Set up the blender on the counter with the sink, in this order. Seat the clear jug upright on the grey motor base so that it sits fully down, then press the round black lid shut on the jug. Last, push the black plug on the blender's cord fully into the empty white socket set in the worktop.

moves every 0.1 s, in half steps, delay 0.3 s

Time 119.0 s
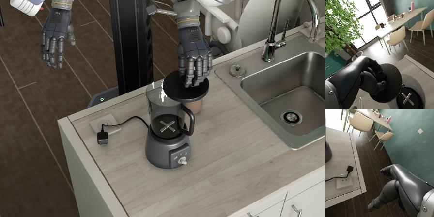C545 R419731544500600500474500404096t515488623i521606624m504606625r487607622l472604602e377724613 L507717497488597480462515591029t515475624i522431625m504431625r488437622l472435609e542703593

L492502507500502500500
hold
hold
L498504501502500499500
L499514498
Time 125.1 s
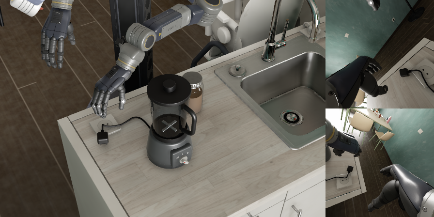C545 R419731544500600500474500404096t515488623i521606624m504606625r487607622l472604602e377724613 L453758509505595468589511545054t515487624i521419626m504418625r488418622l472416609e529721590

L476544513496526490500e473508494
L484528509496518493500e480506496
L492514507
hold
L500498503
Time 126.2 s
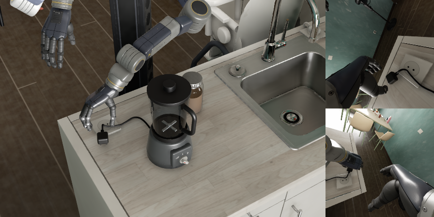C545 R419731544500600500474500404096t515488623i521606624m504606625r487607622l472604602e377724613 L444776512505593463599500513054t515487624i521419626m504418625r488418622l472416609e521727588

L500544500t500492500i500503500m500502500
L500532503t500498500i500502500m500502500l500502500
L500518503
L500504503
hold
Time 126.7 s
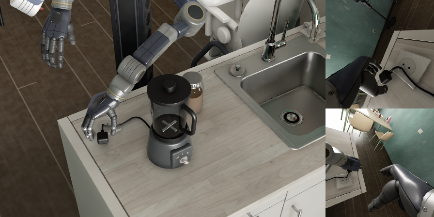C545 R419731544500600500474500404096t515488623i521606624m504606625r487607622l472604602e377724613 L445787510505593463599500514050t515485624i521421626m504420625r488419622l472418609e517731590

Lt500496500i500505500m500504500r500505500l500504500
Li500506500m500505500l500505500
Lt500496500i500506500m500505500r500506500
Lt500496500i500507500m500505500r500506499l500505500
Lt500496500i500507500m500505500r500506499l500505500
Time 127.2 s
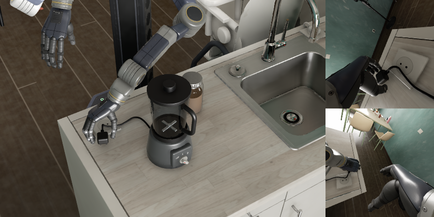C545 R419731544500600500474500404096t515488623i521606624m504606625r487607622l472604602e377724613 L445789510505593463599500514045t515483624i521424626m504423625r488422622l472421609e517733590

Lt500496500i500507500m500505500r500506500l500505500
Lt500501500i500502499m500505500l500505500
Lm500505500r500504500l500505500
Lm500502500r500505500l500505500
Lt501478495i500512497m500503498r500505500l500506500
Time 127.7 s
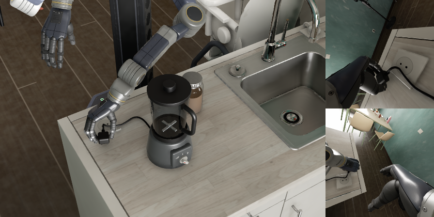C545 R419731544500600500474500404096t515488623i521606624m504606625r487607622l472604602e377724613 L445789510505593463599500514034t515479625i521431626m504430625r488430621l472428609e517733590

Lt504459486i499522494m500507497
Lt506449475i499528489m500512495
Lt506452476i499530488m500514494r500502500
Li500533487m501516494r500503499l500501500
Lt505454477i501533486
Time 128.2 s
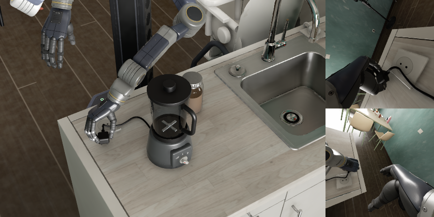C545 R419731544500600500474500404096t515488623i521606624m504606625r487607622l472604602e377724613 L445789510505593463599500514030t515477624i520432626m504431625r488437622l472436609e517733590

Lm501517494
hold
hold
hold
hold
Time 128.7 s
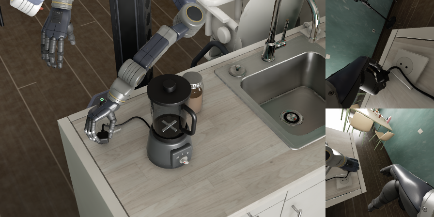C545 R419731544500600500474500404096t515488623i521606624m504606625r487607622l472604602e377724613 L445789510505593463599500514029t515475624i524432626m505430626r488439621l472437609e517733590

L500500503
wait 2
L501488507501494502500t508454477m499518493
L501474513504490502500e512484495
L500462521506486500500
L498462531507480502500
L498476544508476503500
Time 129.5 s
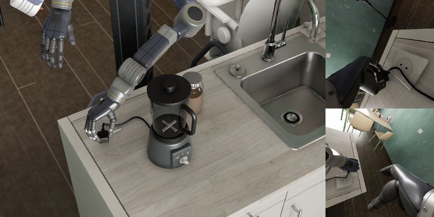C545 R419731544500600500474500404096t515488623i521606624m504606625r487607622l472604602e377724613 L445788511505593464599500516029t514475624i524432626m505430626r488439621l472437609e517733590

L499490551510474502500
L498500555513472502500
L498502555511474504500
L498502544507480502500e511508509
L498500528504486502500e505502503
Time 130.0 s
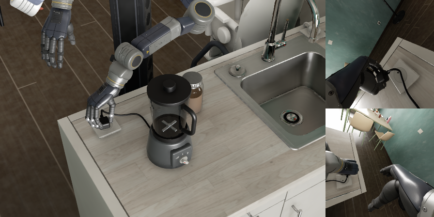C545 R419731544500600500474500404096t515488623i521606624m504606625r487607622l472604602e377724613 L445782520510595471594501534029t515475624i524432626m505430626r488439621l472437609e524730592

L499498514t509454477i496533486
L498498507
hold
hold
hold
